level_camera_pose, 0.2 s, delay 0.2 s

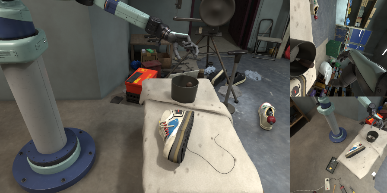R 202 393 933, 25 50 -83, 96 -5 26, 70, tips 15 4 124, 24 89 126, 7 89 125, -10 40 66, -21 39 60. Camera 1051, 0 56 83, 100 0 0
R551598483525550417596495526070t500500500i500500500m500500500r500500500l500500500

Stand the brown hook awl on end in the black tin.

done
